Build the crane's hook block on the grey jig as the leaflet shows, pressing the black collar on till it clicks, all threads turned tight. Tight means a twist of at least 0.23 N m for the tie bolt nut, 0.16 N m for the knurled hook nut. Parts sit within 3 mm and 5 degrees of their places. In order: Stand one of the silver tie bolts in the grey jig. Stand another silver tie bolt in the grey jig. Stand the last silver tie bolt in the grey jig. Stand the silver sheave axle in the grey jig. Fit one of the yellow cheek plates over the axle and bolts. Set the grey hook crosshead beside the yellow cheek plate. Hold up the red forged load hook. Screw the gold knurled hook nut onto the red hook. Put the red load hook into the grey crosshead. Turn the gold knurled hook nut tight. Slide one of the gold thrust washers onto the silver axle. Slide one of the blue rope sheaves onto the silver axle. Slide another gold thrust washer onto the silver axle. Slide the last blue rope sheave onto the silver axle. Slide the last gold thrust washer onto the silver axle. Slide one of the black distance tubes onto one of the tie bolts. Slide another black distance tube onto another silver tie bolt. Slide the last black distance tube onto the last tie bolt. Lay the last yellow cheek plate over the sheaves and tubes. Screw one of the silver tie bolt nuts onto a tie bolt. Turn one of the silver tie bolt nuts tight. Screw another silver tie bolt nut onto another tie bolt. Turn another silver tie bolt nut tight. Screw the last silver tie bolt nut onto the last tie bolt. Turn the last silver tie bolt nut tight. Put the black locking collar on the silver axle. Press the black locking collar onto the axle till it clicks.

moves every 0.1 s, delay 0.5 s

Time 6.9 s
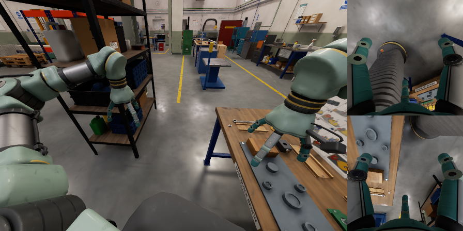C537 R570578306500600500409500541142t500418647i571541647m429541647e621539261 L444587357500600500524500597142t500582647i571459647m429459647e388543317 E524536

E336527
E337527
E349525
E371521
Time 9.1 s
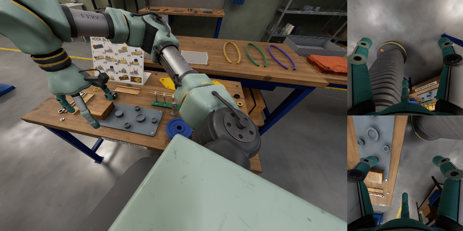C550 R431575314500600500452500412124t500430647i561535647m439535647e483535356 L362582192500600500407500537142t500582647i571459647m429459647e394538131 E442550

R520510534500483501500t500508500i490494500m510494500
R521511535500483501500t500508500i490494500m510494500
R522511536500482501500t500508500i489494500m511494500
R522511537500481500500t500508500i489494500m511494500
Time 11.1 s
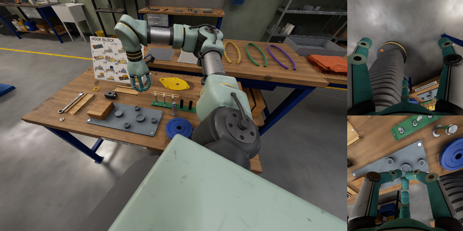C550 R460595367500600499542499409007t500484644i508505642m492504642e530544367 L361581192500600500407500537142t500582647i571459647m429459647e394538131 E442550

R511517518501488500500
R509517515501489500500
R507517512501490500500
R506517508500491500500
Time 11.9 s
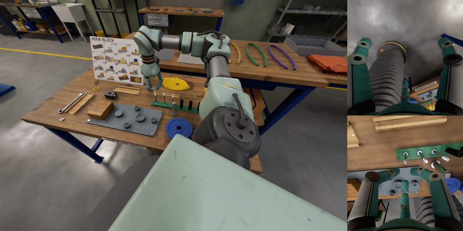C550 R469606384500600500568500427027t500478647i518511647m481511647e537548367 L361581192500600500407500537142t500582647i571459647m429459647e394538131 E442550

hold
hold
hold
R501497498
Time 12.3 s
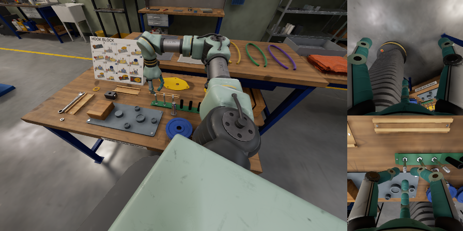C550 R470610386500600500573500432027t500478647i518511647m481511647e538550367 L361581192500600500407500537142t500582647i571459647m429459647e394538131 E442550

hold
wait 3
R500510499
R500520499
R500525498
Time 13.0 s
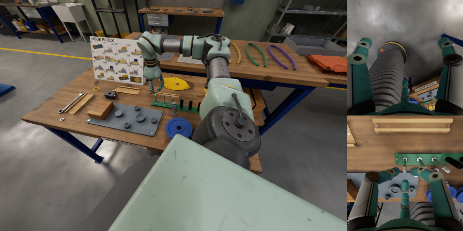C550 R470610386500600500574500432027t500478647i518511647m481511647e538550367 L361581192500600500407500537142t500582647i571459647m429459647e394538131 E442550

R500522499
R500514499
hold
hold
Rt500505500i496498500m504498500
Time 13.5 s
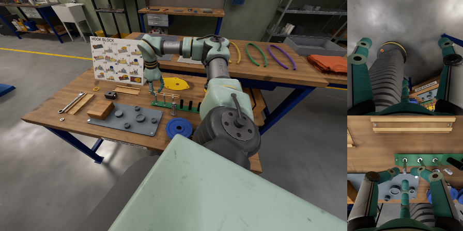C550 R470614386500600500574500432027t500478647i518511647m481511647e538551367 L361581192500600500407500537142t500582647i571459647m429459647e394538131 E442550

Rt500510500i493496500m508496500
Rt500505498i494496497m506497497
Rt500503500i498498500m502498500
Rt500504500i497498500m503498500
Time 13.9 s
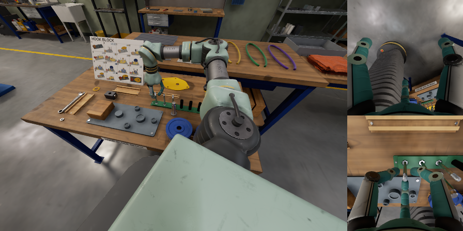C550 R470619386500600500574500432027t500478647i518511647m481511647e537553367 L361581192500600500407500537142t500582647i571459647m429459647e394538131 E442550

Rt500503501
Rt500503500i496498500m504498500
Rt500505498i494497497m506497497
Rt500511495i488493493m512493493
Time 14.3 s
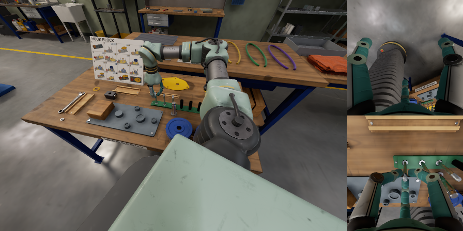C550 R470619386500600500574500432013t500485646i513507645m488507645e537553367 L361581192500600500407500537142t500582647i571459647m429459647e394538131 E442550

Rt500510494i488493492m512493492
Rt500510495i488493493
Rm511494493
hold
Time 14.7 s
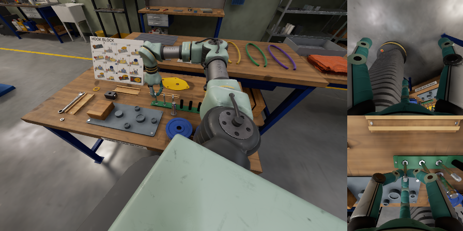C550 R470619386500600500574500432008t500488647i511506647m490506646e537553367 L361581192500600500407500537142t500582647i571459647m429459647e394538131 E442550

Ri488492493
hold
hold
R501494499
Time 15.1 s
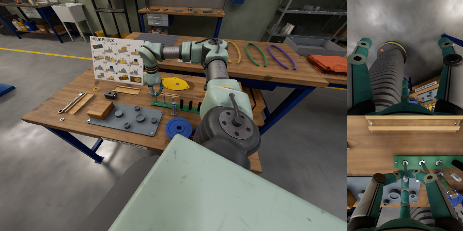C550 R470619386500600500574500432005t500490646i509506646m491505645e538553367 L361581192500600500407500537142t500582647i571459647m429459647e394538131 E442550

R501489498
R501480495
R501473489500501500500
R500469474500503500500
R500470458500505500500t500511494i487492491m513493492
R500476443500506500500t500512493i485491490m515492491
R501484434500506500500t500513493i484490489m516492490e502493499
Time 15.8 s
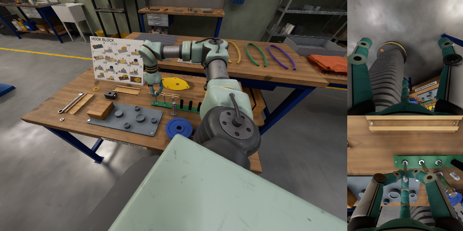C550 R470617385500600500574500432004t500490646i509506646m491505645e538553367 L361581192500600500407500537142t500582647i571459647m429459647e394538131 E442550

R501494430500506500500i484489489m517491490
R501502431500506500500t500513493
R500508441499505500500
R501511453499504500500
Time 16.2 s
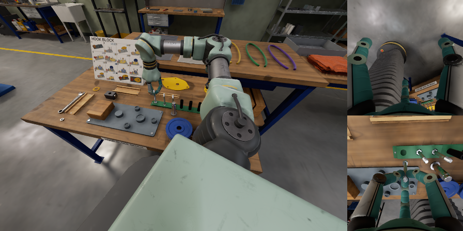C550 R470609377500600500571500430004t500490646i509506645m491505645e539550366 L361581192500600500407500537142t500582647i571459647m429459647e394538131 E442550

R501509471
Ri484490490m515492490
R501501494
Rt500512493i485491490m515493490
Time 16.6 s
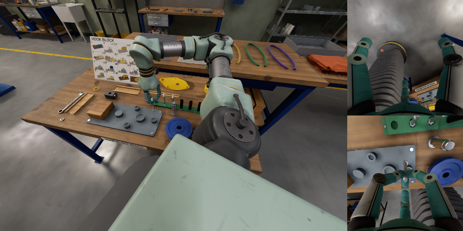C550 R470607356500600501567501425004t500490646i509505645m492505646e540549366 L361581192500600500407500537142t500582647i571459647m429459647e394538131 E442550

Rt500512494m515493491
Ri486491491m514493491
R500499500500498500500
R500499501500494500500t500511494
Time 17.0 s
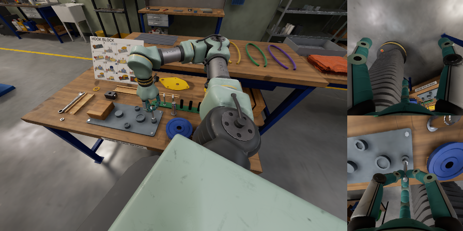C550 R470610347500600500564500424004t500490646i509505646m492505646e537550367 L361581192500600500407500537142t500582647i571459647m429459647e394538131 E442550

R501499501500489500500m513494492
R501499501501487500500t500510494i487492492
R502500501501486500500m512494493
R501502501501488500500t500510495i488492492
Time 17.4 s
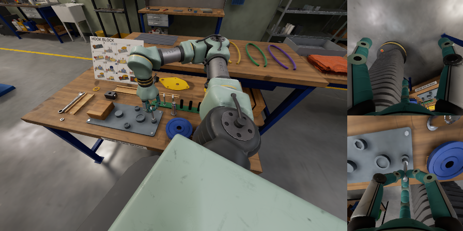C550 R470610347500600500565500424004t500490646i509505646m492505645e537550367 L361581192500600500407500537142t500582647i571459647m429459647e394538131 E442550

R501505501501491500500t500511494i486491491m514494492
R501509501t500512494m515493491
R501509500500497500500
R501507499
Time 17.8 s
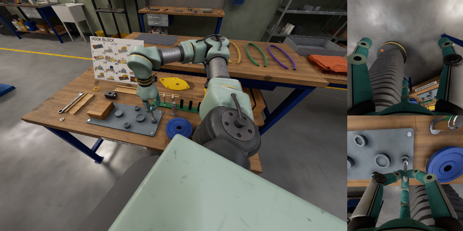C550 R470610347500600500572500431004t500490646i509505646m491505646e537550367 L361581192500600500407500537142t500582647i571459647m429459647e394538131 E442550

Rt500511494m514493491
hold
Ri487491491m513493492
R501502501
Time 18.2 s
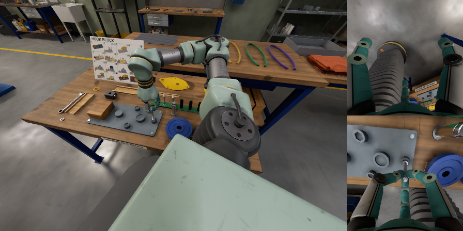C550 R470612348500600501578500438004t500490646i509505646m492505646e537550367 L361581192500600500407500537142t500582647i571459647m429459647e394538131 E442550

R501501501i486490491m515493491
R501496501t500512493i485490490m516492490
R501492500i484489489
R501491500
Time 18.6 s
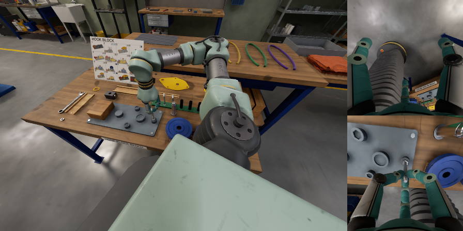C550 R470613348500600501579500439004t500491646i509506646m491505645e537551367 L361581192500600500407500537142t500582647i571459647m429459647e394538132 E442550

hold
Rt500513493
hold
hold
